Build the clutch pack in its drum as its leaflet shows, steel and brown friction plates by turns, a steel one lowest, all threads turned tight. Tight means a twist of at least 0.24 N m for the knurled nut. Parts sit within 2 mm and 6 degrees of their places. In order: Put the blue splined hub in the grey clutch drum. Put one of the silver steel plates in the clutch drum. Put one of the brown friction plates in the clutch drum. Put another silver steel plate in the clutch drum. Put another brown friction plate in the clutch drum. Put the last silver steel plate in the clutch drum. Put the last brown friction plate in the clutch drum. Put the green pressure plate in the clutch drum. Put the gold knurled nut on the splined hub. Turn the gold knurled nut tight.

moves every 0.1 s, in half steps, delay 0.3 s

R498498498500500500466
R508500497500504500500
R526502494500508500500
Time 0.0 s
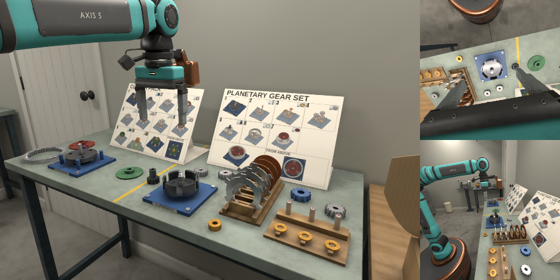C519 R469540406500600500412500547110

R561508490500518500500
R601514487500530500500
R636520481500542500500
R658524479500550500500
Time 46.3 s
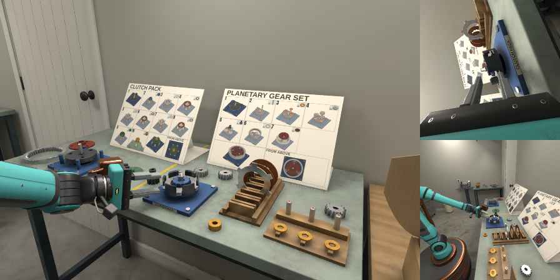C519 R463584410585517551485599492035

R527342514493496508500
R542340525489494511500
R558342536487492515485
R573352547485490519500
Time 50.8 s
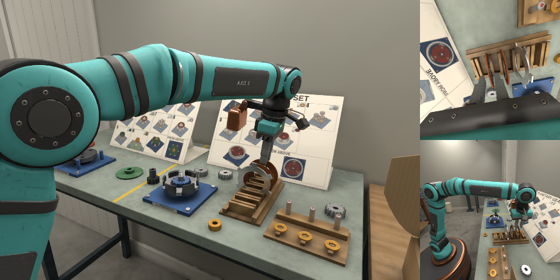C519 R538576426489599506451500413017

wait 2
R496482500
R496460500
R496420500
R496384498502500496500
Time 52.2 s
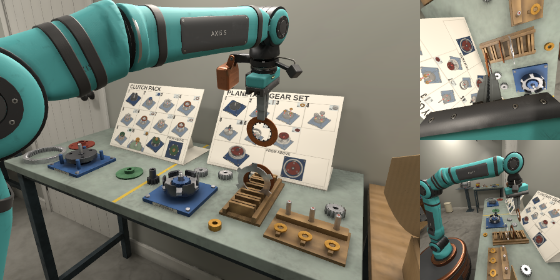C519 R532538424514596525444528422003

R385488476550528441500
R375518477546524445500
R371552483539520455500
R371576487533516462500
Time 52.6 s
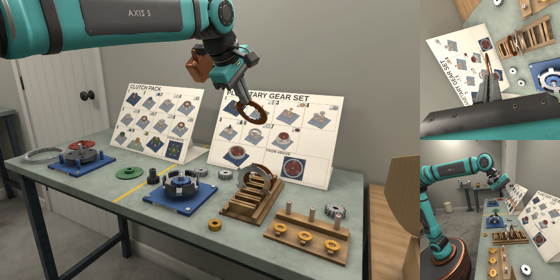C519 R520529420545579542446562443003

R374594491528514470500
R376606494524512474500
R376612494522510475500
R378614494520510477500
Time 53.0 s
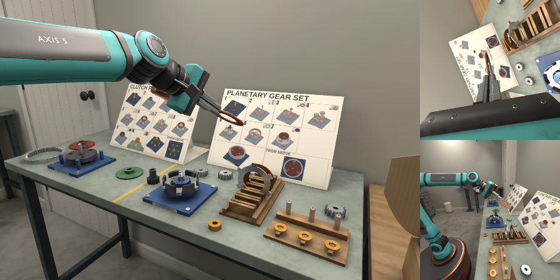C519 R498539416569552549460585466003

R382614494520510477500
R392610495519510479500
R416598496515506483500
R446576498
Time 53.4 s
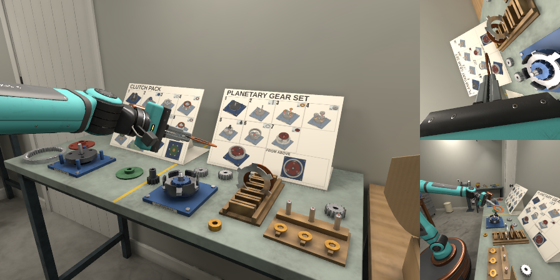C519 R479558415578537550470593478003

R474552498
R490530497
R498514498
R500506498
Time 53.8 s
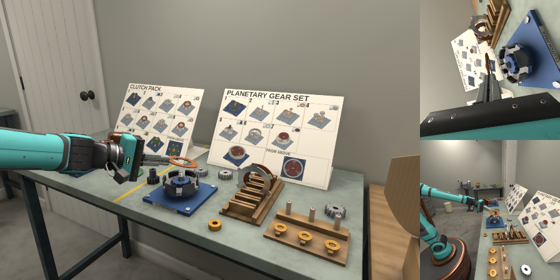C519 R469571415582529550476596485003

hold
hold
hold
hold
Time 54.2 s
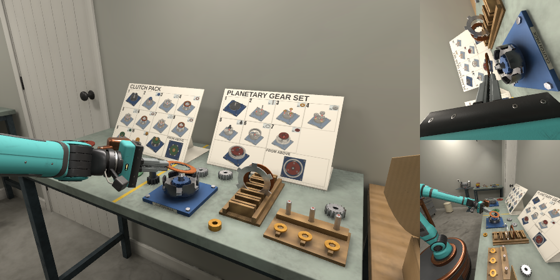C519 R468574415582528550476596485003

hold
R500498498
R500498496
hold
hold
R500498498
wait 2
R500508498502502498500
R500518500502502496500
R500530500502502496500
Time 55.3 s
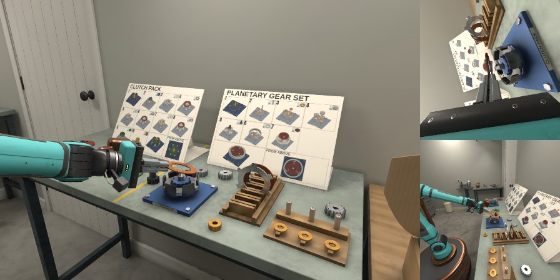C519 R469574415582528550476596485003

R500532500
R500532498
R498528498
R498518498
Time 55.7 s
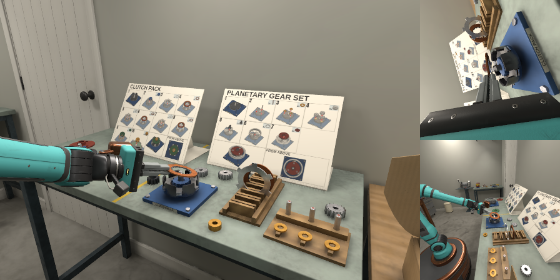C519 R469578415583527549477596486003

R500510500
hold
hold
hold
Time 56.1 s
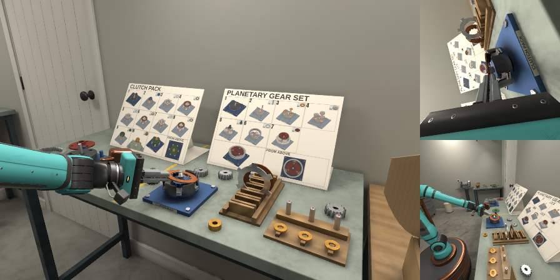C519 R468582415583526549477596486003

R500498498500500500510
R500498498500500500507
hold
hold
